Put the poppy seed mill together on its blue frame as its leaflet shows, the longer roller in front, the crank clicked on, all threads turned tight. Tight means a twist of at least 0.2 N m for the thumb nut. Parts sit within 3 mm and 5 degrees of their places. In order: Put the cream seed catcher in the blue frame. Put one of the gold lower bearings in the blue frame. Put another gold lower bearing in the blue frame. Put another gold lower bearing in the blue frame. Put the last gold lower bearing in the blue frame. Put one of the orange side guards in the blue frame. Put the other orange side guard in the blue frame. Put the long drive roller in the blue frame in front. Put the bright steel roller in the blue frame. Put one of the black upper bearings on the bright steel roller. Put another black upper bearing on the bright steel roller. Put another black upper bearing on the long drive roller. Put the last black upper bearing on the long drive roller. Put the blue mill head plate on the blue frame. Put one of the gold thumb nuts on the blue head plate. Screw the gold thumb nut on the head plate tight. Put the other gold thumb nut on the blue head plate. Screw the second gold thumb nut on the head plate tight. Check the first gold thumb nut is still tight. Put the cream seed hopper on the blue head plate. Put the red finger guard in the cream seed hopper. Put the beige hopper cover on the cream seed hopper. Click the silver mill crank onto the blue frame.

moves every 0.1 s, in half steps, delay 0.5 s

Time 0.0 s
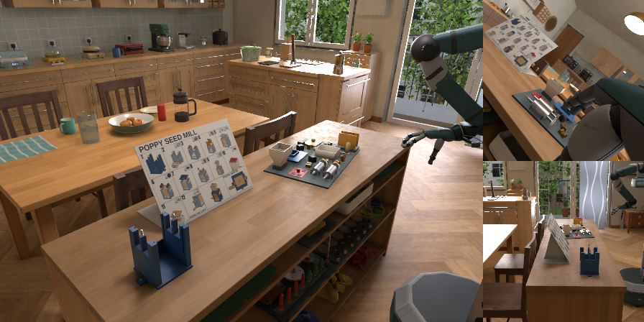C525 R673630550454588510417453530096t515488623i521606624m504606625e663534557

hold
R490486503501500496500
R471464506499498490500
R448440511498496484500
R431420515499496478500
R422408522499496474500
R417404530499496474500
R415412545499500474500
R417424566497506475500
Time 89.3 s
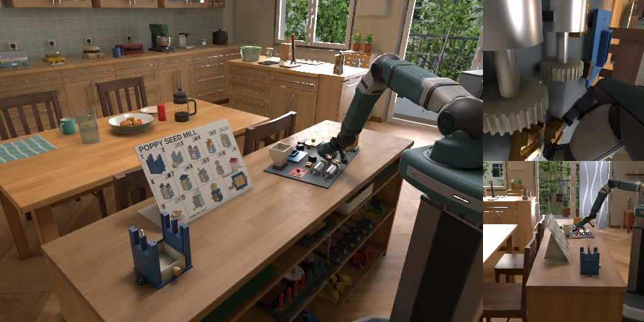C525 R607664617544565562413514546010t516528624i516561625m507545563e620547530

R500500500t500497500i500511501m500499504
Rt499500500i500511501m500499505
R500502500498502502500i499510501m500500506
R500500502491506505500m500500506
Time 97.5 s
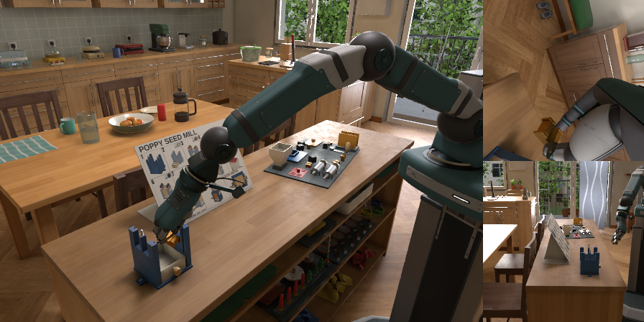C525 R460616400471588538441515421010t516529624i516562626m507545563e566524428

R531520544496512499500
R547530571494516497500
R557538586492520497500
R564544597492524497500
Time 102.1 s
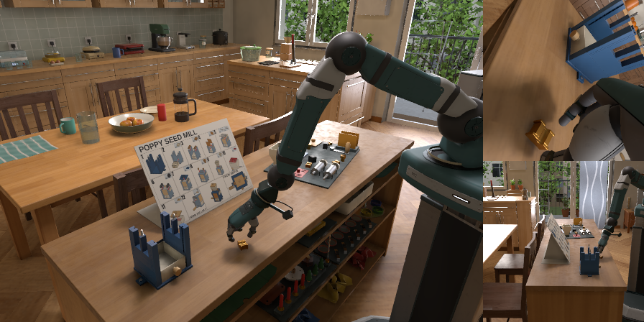C525 R501660459497596529405506469025t515519624i515575626m506544574e563525454

hold
R500522500503496494500
R500544500506490489500
R500550500503492490500
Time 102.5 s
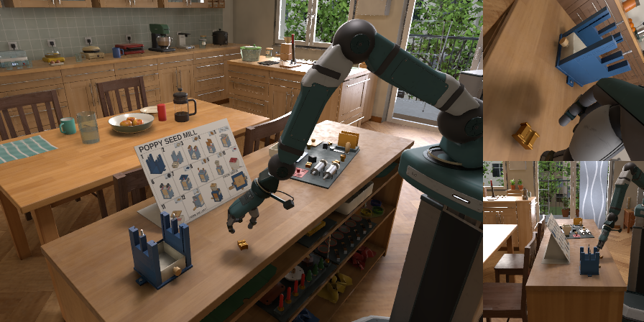C525 R502653459497596529405507469025t515519624i515575626m506544574e566519454

R500544500501496494500
R502534500
R500526500500500500500
R500516500
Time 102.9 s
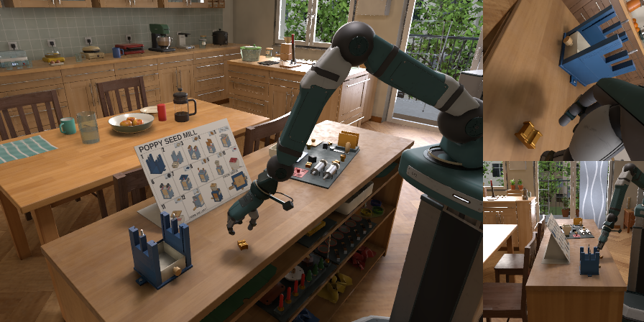C525 R502656459500595530406510467025t515519624i515575626m506544574e565521454

hold
hold
Rt500505500i500495500
hold
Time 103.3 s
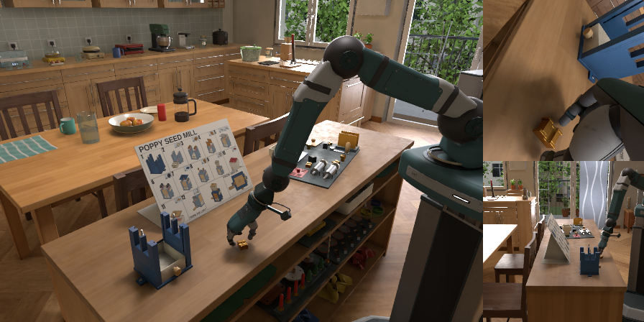C525 R502665459503595531408514465025t515519624i515575626m506544574e561528454

Ri501495500
R504506503t500504500i501494500
hold
Rt500504500i501494500
Rt500504500i501493500
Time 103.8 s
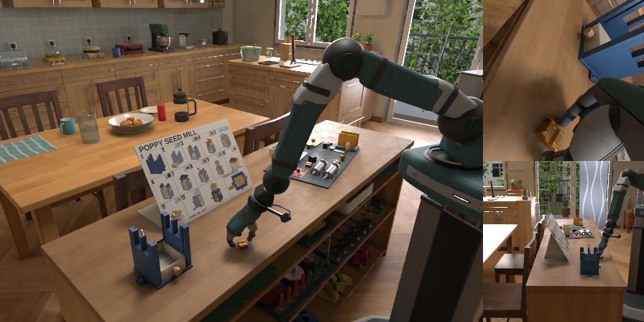C525 R501665459502595531407513465023t515520624i514573625m506544574e561529454

Rt500504500i501493500
Rt500504500i501492499
Rt500504500i501492499
Rt500500499i501496499
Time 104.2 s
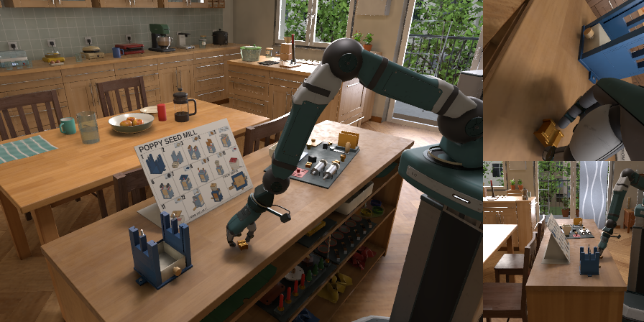C525 R501665459501595531407513465017t515525624i514570626m506544574e561530454

Rt500504499i501493498m500500499
Rt501508498i502489497m500500497
Rt501511497i502488497
R504506501504494501500i502489497m500500497
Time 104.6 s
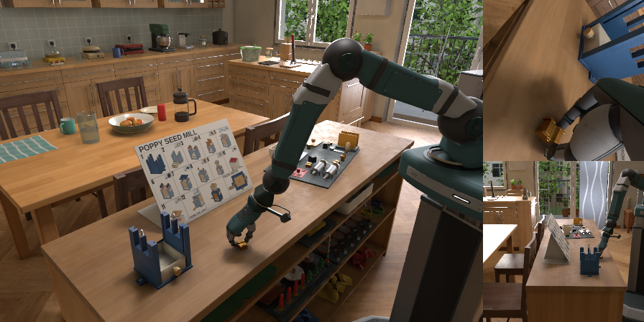C525 R501665459501595531407513465011t515529624i515566626m506544574e561530454

R504506501510486503500m500500497
R504506499515476506500m500500497
R506506497523468509500m500500497
R507508495528462514500
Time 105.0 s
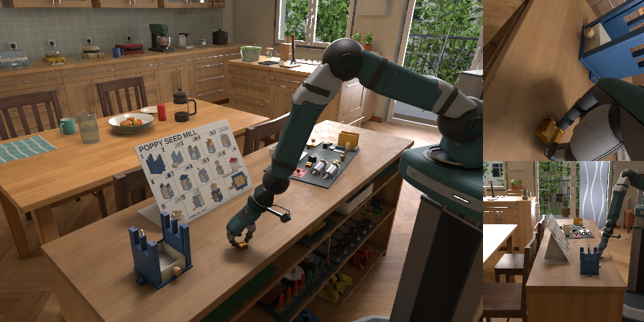C525 R501665459502595531407513465009t515530624i515564625m506544572e561530454

R507508495530460520500m500500497
R507508495531464522500
R506508497529468524500m500500497
R506508497525474521500
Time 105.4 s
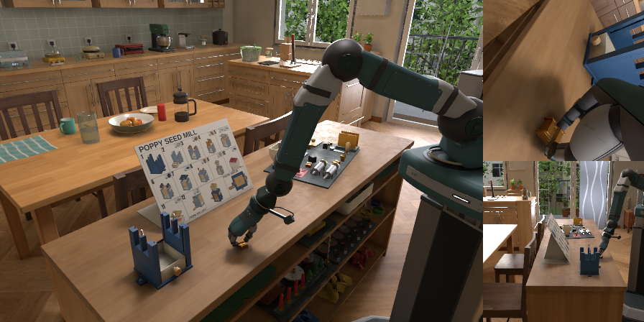C525 R501665459493592539412513454009t515530624i515563625m506544569e561530453

R506508499520482517500
R504506499513490510500m500501498
R502504500
hold
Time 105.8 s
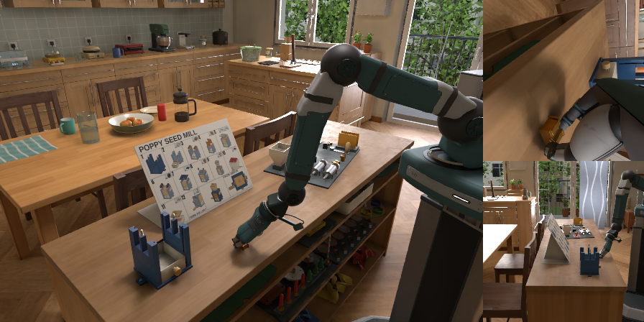C525 R501666458467578553426513434009t515530624i515563625m506544565e559532451

hold
R500502500500500500500t501505499i501495499
Rt501500500i500499500
Rt500498500i500502500
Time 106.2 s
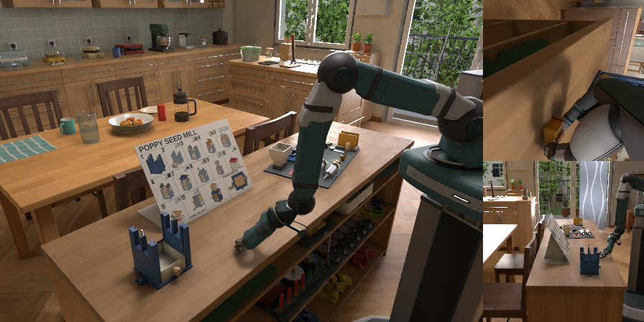C525 R501666458452567557433514427009t515530624i515563625m506545563e558537450

Rt500496500i500504500
Rt500494500i500508500m500499503
Ri500509500m500497504
Rt500498500i500509501m500500505
Ri500508501m500500506
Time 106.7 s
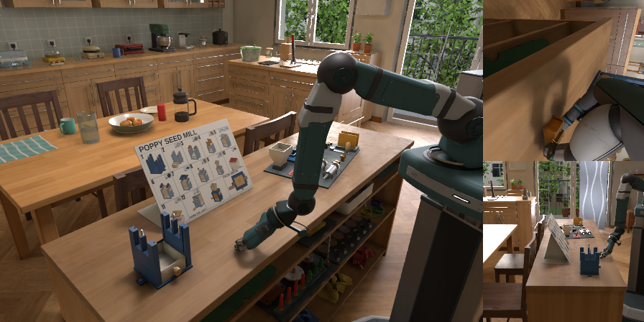C525 R501666458452567557432513427011t516528624i515563625m506545562e558537450

R500502500497502496500m500500506
R498500502491508491500i501507501m500500505
R496500501486514486500m500500502
R494498501482518482500m500500502
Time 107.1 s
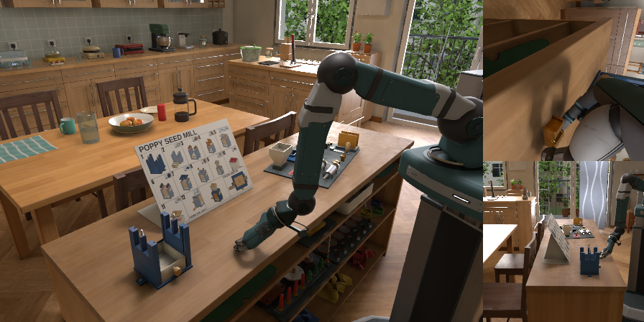C525 R501666458452567557432513427018t516523624i515568625m506543566e558537450

R496500503482518482500m500500502
R496500503486516484500i500505501
R498502502491510489500i500504501
hold
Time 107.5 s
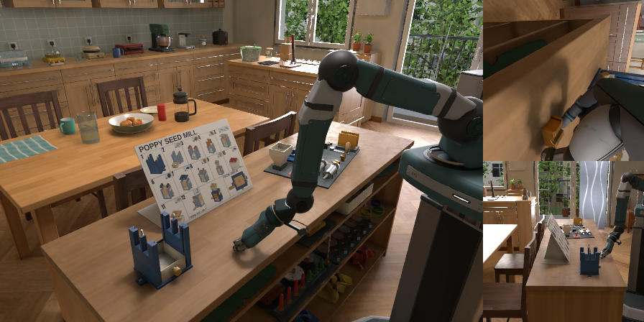C525 R501666458457571556430513430020t516523624i515571625m506543572e558536450

hold
R499504504497504496500i500503501
R499502504493508493500
hold
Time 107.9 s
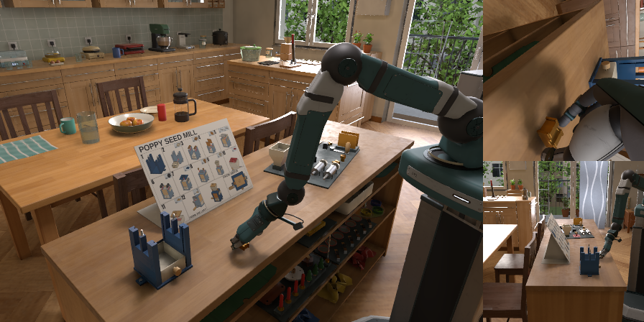C525 R501665458472582551424513437020t516523624i515572625m506543574e560532451

R499504504498502498500
Ri500502500
hold
Rt500504500i500495500
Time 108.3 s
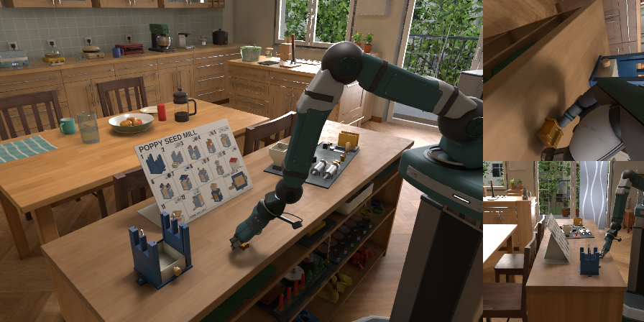C525 R501665458476583549422514439020t516523624i515572626m506543574e560531451

hold
Rt499504500i500494500
Rt499504500i500493499
Rt500504500i501492499
Rt500504500
Rt501500500i500499500
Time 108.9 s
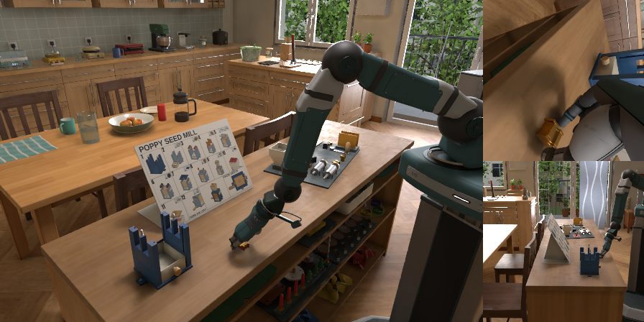C525 R501665458477584549421513440019t516524624i515572626m506543574e560531451

Rt501504499i501495499m500500499
Rt501508498i502491498m500500497
Rt501510497i502490497
R502498500m500500497
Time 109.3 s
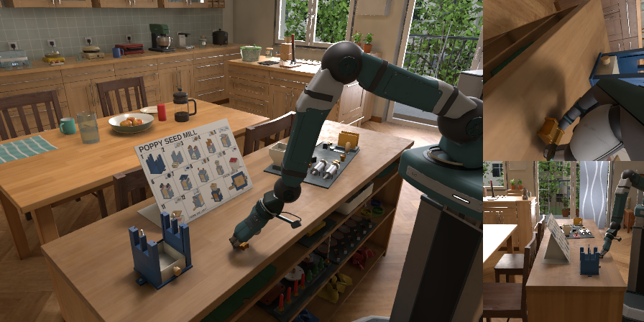C525 R501665458477584549421514440011t515528624i515565625m506543574e560531451

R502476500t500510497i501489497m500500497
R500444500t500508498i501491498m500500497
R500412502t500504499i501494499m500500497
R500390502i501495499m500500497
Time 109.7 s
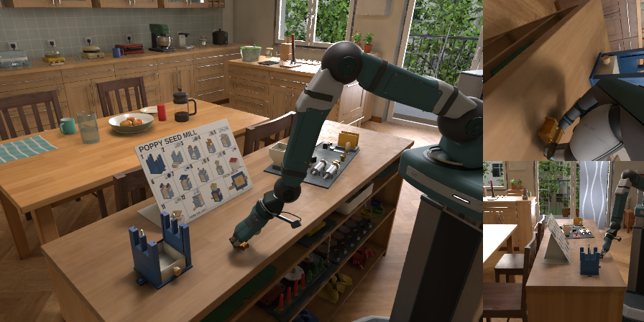C525 R501665458477584549421514440010t515529624i515564625m506543573e560531451

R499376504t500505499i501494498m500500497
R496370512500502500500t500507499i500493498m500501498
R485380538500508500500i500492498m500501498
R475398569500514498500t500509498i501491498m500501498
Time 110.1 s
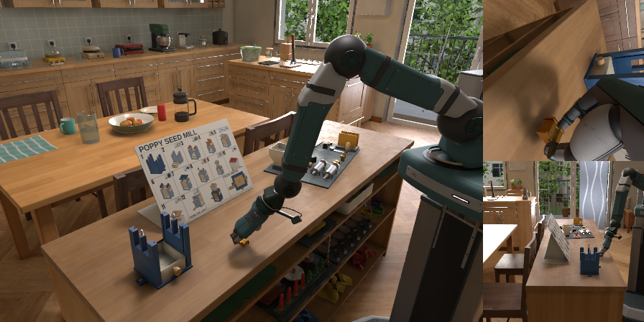C525 R501660458478584549421514440008t516530624i515563625m507543569e562526451

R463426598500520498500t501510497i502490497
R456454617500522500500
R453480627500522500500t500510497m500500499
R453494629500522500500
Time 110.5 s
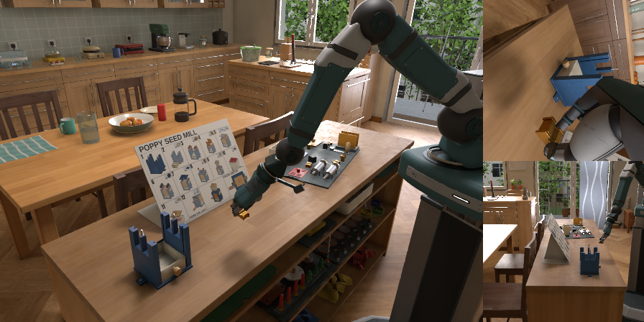C525 R501634459477584549421514440009t515530624i516563625m507544565e576506451

R453498631500520500500
R455498631502518502500
R458500622502516502500
R461500610500516502500
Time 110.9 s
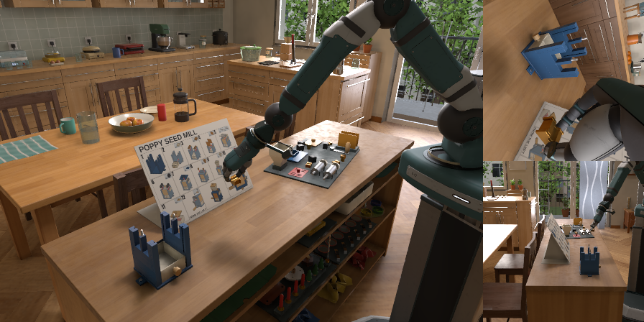C525 R494617478485585551414514451009t516530624i516563625m507545564e583500458

R470500587500512502500
R480500560502506500500
R490500531502502500500
hold
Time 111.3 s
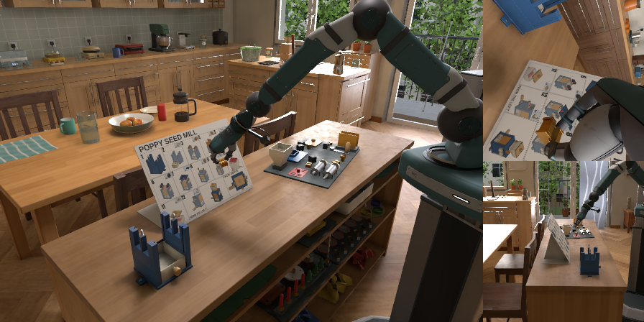C525 R484616506493585553407514465009t515530624i516563625m507545563e577509469

hold
hold
R516522488497504504500
R532546474493510507500
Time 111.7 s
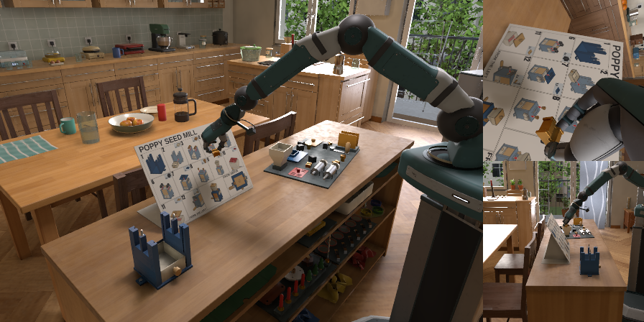C525 R477616525498585553405514474009t515530624i516563625m507545563e573518478

R550570460489514509500
R561586449485516510500t502509498i501490497
R566600446485518510500
R563606450485516510500
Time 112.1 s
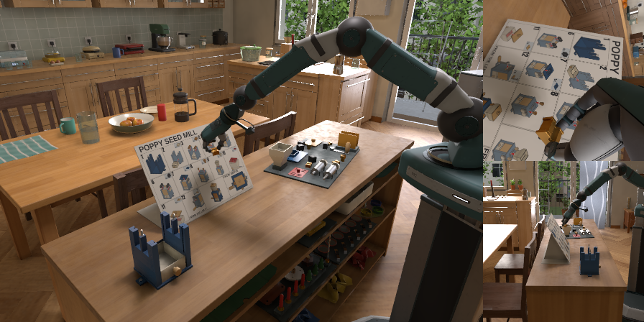C525 R477616526498585553405514474009t515530624i516563625m507545563e573519478

R547608464489512507500
R525602481494506503500
R509586491
R503558496
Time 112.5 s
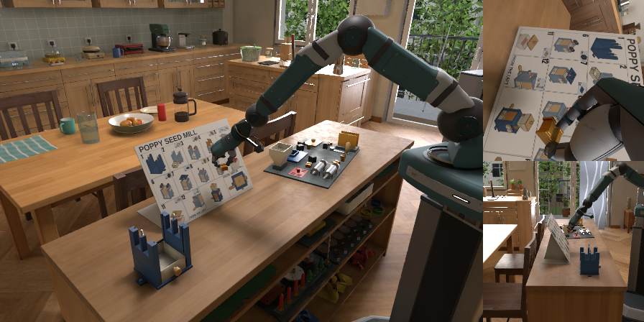C525 R487631518497588547402506483009t515530624i516563625m507545563e573518477

R502530498
hold
Rt499510497
hold
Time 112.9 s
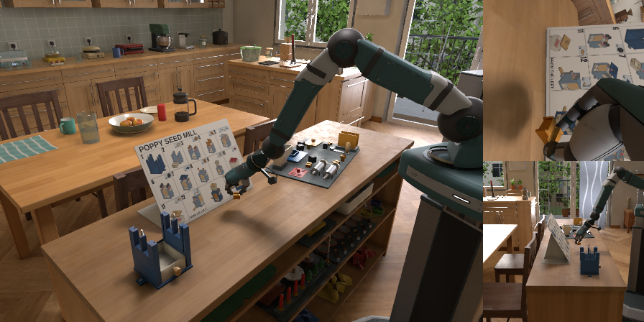C525 R497654510496592539400500492009t516530624i515563625m507545563e568528478

hold
R498504500500500498500
R498510500499498496500
R500512500501498496500
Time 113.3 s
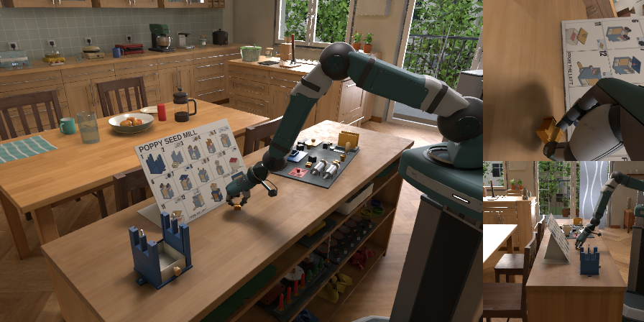C525 R498662509496592539400500492009t516530624i515563625m507545563e565534479

R500512500501498496500
hold
hold
hold
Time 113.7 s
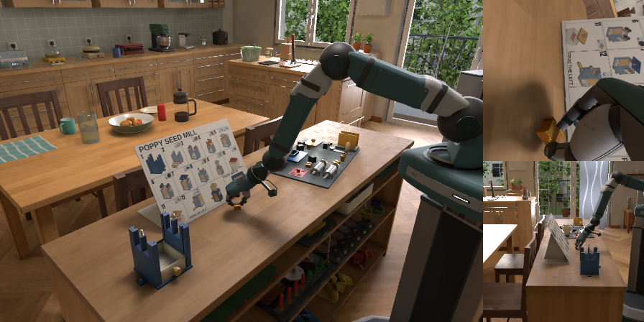C525 R497662509497592539400500491009t515530624i515563625m507545563e565534479

R500500500t501505499i501495499
Rt500501500i500499500
Rt500498500i500502500
Rt500496500i500504500
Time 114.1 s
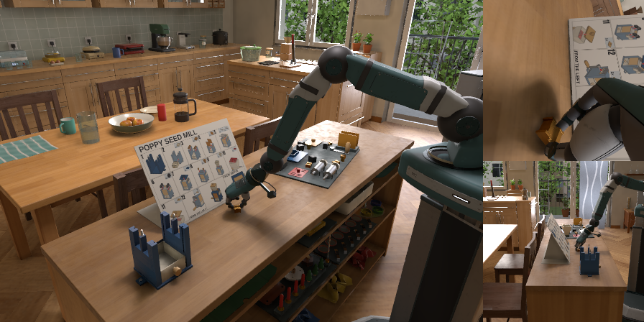C525 R497665509499592539401503490009t515530624i515563625m507545563e564536479

Rt500491500i500510500m500500502
Rt500491500m500499506
Rt500494500
Rt500498500i500501500m500500506
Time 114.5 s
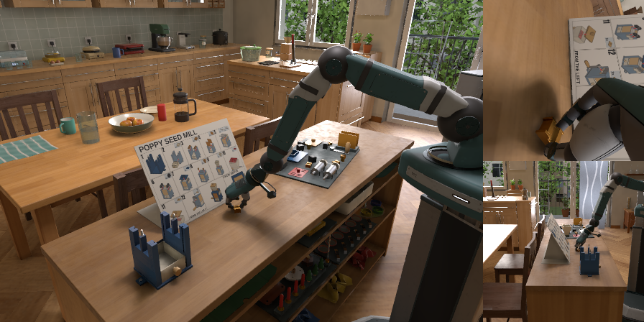C525 R497665509499592539401503490010t515529624i515564626m507545563e564536479

Rm500500506
hold
R500492500
R500482500
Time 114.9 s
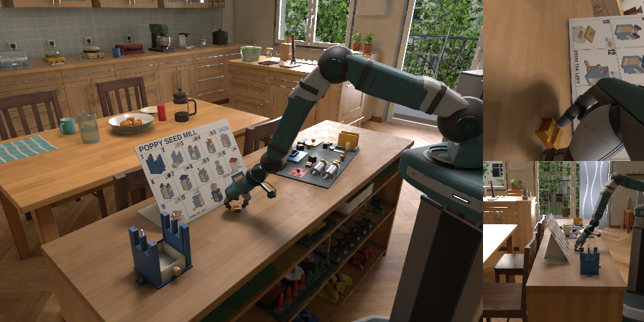C525 R497665509499592539401503490023t515521624i515574626m507544567e564536479

R500468500
R500456500
R500454500
R500462500
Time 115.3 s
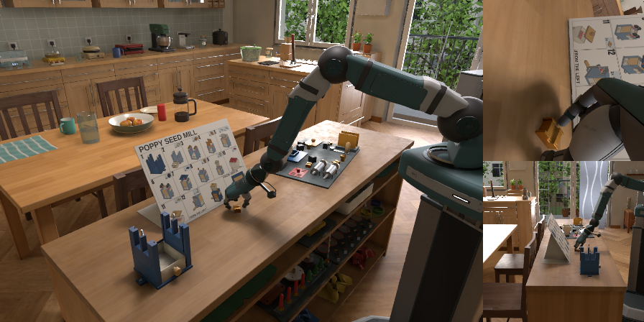C525 R497665509499592539401503490024t515520624i515574626m507544573e564536479

R500474500
hold
R500496500
hold
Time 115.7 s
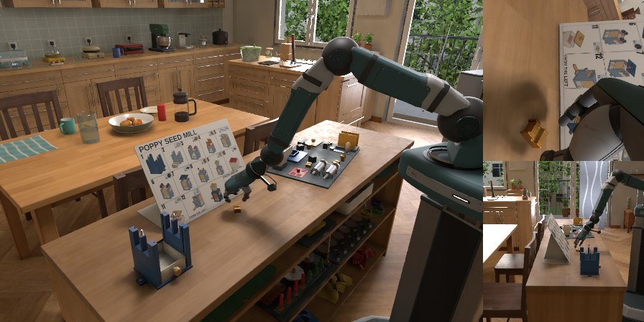C525 R497657509499592539401503490024t515520624i515574626m507544574e566531479

hold
R498522500501494490500
R498544500501490480500
R498550500500492484500
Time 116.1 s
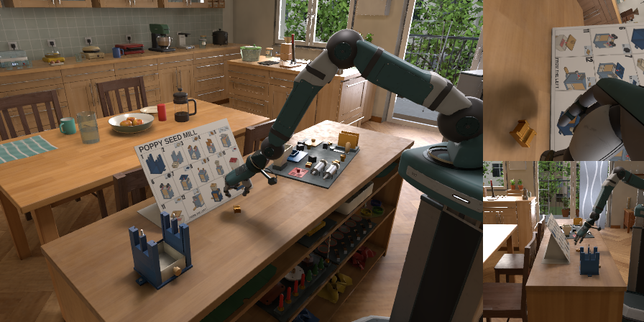C525 R497653509499592539401503490024t515520624i515574626m507544574e568526478

R498544500501494492500
R500536500
R500526500
R500514500
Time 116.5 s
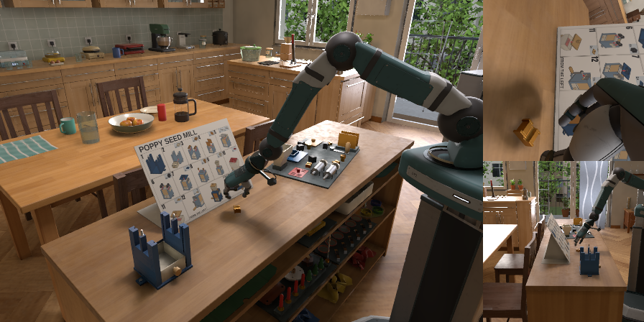C525 R497656509502592539401508487024t515520624i515574626m507544574e567528478

Ri500501500
Ri500502500
R502506500
R502506500t500505500i500497500
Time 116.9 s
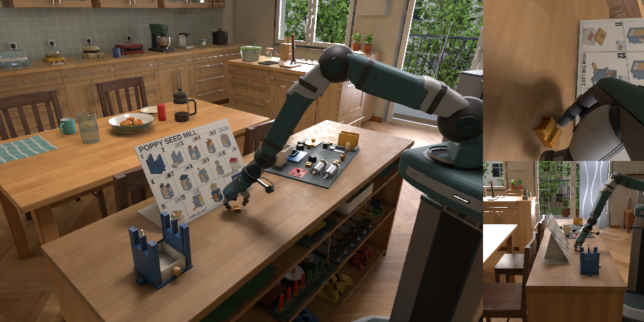C525 R497665509507591540402514484024t515520624i515574626m507544574e564536479

hold
Rt500505500i501496501
Rt500504500i501496500
Rt500504500i501495500m499500501
Rt500504500i501494500
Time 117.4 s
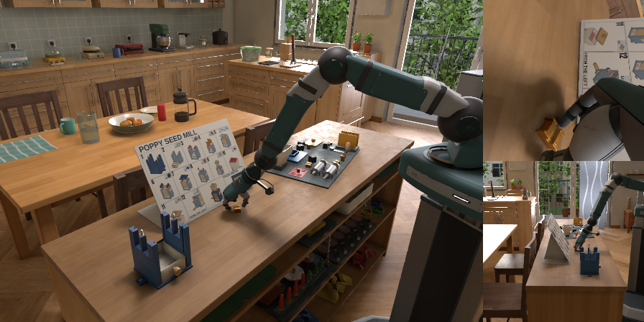C525 R497665509506591540402513484023t515520624i515572625m507544574e564537479

Rt500504500
Rt500504500i501494500
Rt500504500i501493500
Rt500504500i501492500
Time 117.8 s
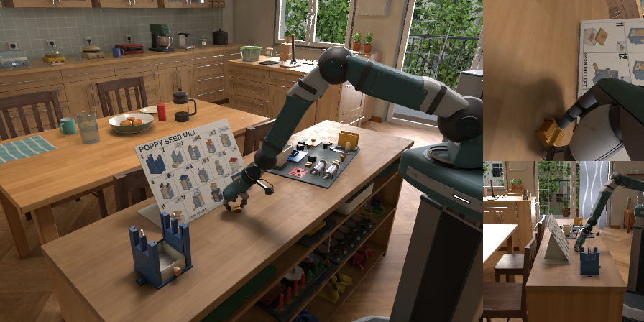C525 R497665509506591540402513484016t515526624i514571625m507544574e564537479

Rt500500499i501496499
Rt500504499i501493498m500500499
Rt501508498i502489497m500500497
Rt501511497i502487496
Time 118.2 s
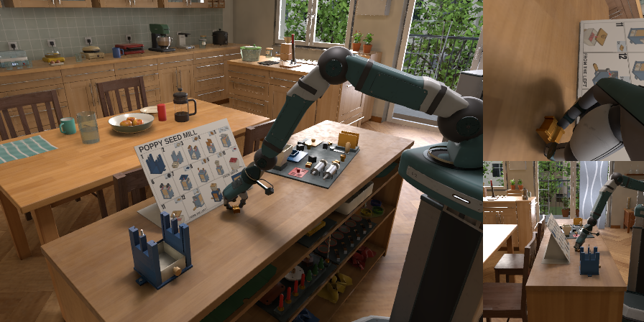C525 R497665509506591540402513484011t515530624i515568626m506543574e564537479

Rm500500497
R504506501506490499500t501511497i502488497m500500497
R504506499516480502500m500500497
R504508497525472507500m500500497
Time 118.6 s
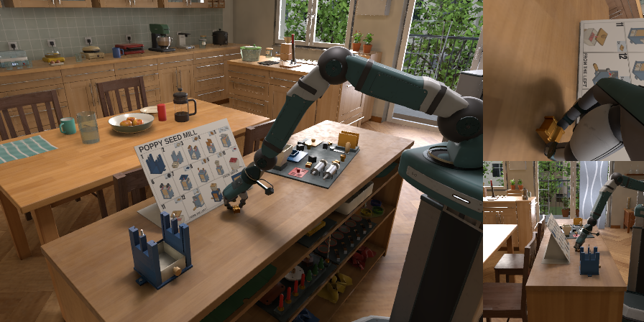C525 R497665509506591540402513484009t515530624i515565626m506544574e564537479

R505510495533466510500
R507510495537466511500m500500497
R507510495537470513500
R505508495529478512500m500500497
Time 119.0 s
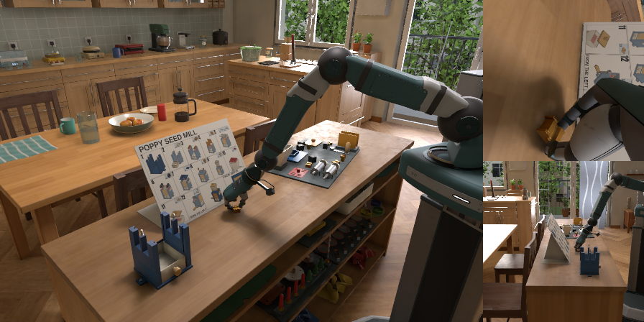C525 R497665509503590544403514479008t516531624i515564626m506544570e564537479

R504506497521484507500
R502506498512492504500m500501497
hold
hold
